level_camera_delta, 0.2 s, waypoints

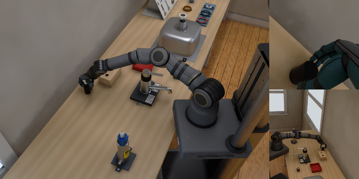R -262 1093 977, 1 100 0, -88 0 48, 43, tips 12 9 105, 18 67 106, 3 64 105. Base. Camera 1138, 0 75 66, 100 -1 0

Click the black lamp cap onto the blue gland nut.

R500512500500500500492t500504500i500494500m500495500 B500500500
